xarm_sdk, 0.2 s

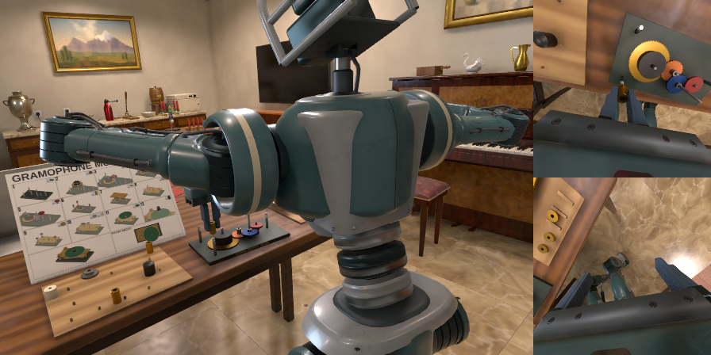R 268 -370 975, -1 0 -100, -50 -86 0, 110. L 339 185 905, 0 -1 -100, 18 -98 1, 17. Base. Camera -481 416 1272, 86 -42 -28, -46 -89 -6
right.set_servo_cartesian([267.9, -370.2, 974.8, 179.8, 0.7, -30.1])
right.set_gripper_position(850)
left.set_servo_cartesian([339.1, 185.2, 904.9, 179.7, 0.2, 10.4])
left.set_gripper_position(130)
base.move(0.0, 0.0, 0.0)

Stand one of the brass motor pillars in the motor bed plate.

right.set_servo_cartesian([267.9, -370.2, 974.7, 179.8, 0.7, -30.1])
left.set_servo_cartesian([340.1, 185.6, 896.9, 179.7, 0.2, 10.4])
left.set_gripper_position(102)
base.move(-0.1, 0.1, 0.0)
